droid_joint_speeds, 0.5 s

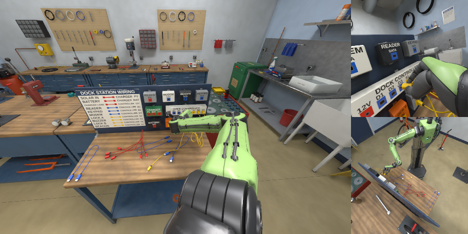R joints -23 80 98 -87 162, 396 -700 247, 54 -63 -56, -54 -77 34, 0, tips 14 38 123, 16 59 125, 6 46 62, -10 44 56. Torso joints 822. Base. Head -60 36. Camera 94 -76 714, 41 -70 -58, -86 -50 0

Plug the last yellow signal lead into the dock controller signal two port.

[0.74, -0.42, -0.53, -0.51, -0.29, 1.00, 0.000, 0.000, 0.000, 0.000, 0.000, 0.000, 0.000, 0.000, 0.000, 0.000, 0.000, 0.000, 0.000, 0.000, 0.000, 0.000, 0.00, 0.00]
